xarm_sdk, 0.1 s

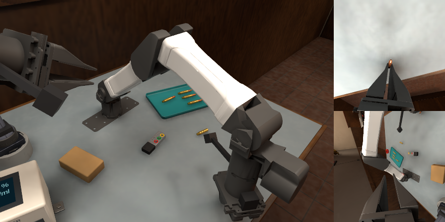R 286 83 326, 0 87 -50, 11 -49 -86, 19. L 506 242 17, 7 -6 -100, 66 75 0, 6. Camera 584 -111 527, -46 64 -62, 79 62 5
right.set_servo_cartesian([286.2, 83.1, 326.1, -119.8, -5.5, 3.0])
right.set_gripper_position(220)
left.set_servo_cartesian([505.6, 241.6, 17.0, -179.8, 5.2, 138.5])
left.set_gripper_position(73)

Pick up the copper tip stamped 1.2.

right.set_servo_cartesian([286.0, 83.4, 326.3, -119.9, -5.4, 3.1])
right.set_gripper_position(215)
left.set_servo_cartesian([500.0, 241.6, 34.2, -179.4, 4.9, 139.8])
left.set_gripper_position(22)
